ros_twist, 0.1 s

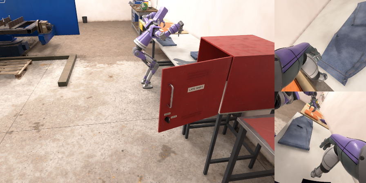R 385 -389 1035, 6 16 -99, 34 92 17, 83, tips 15 -3 124, 21 95 125, 4 96 125, -13 96 122. L 352 486 977, -16 3 -99, -85 50 15, 52, tips 14 -13 124, 21 -80 126, 4 -80 125, -13 -80 122. Base. Camera -648 -3227 1742, 12 86 -50, 99 -14 0

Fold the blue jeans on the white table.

right_twist: {linear: {x: 0.000, y: 0.000, z: 0.000}, angular: {x: 0.00, y: 0.00, z: 0.00}}
right_gripper: {position: 0.083}
right_thumb: {thumb_x: 0.000, thumb_y: 0.000, thumb_z: 0.000}
right_index: {index_x: 0.000, index_y: 0.000, index_z: 0.000}
right_middle: {middle_x: 0.000, middle_y: 0.000, middle_z: 0.000}
right_ring: {ring_x: 0.000, ring_y: 0.000, ring_z: 0.000}
left_twist: {linear: {x: 0.012, y: -0.011, z: -0.169}, angular: {x: -0.23, y: -0.10, z: -1.52}}
left_gripper: {position: 0.052}
left_thumb: {thumb_x: 0.000, thumb_y: 0.000, thumb_z: 0.000}
left_index: {index_x: 0.000, index_y: 0.000, index_z: 0.000}
left_middle: {middle_x: 0.000, middle_y: 0.000, middle_z: 0.000}
left_ring: {ring_x: 0.000, ring_y: 0.000, ring_z: 0.000}
cmd_vel: {linear: {x: 0.000, y: 0.000}, angular: {z: 0.00}}
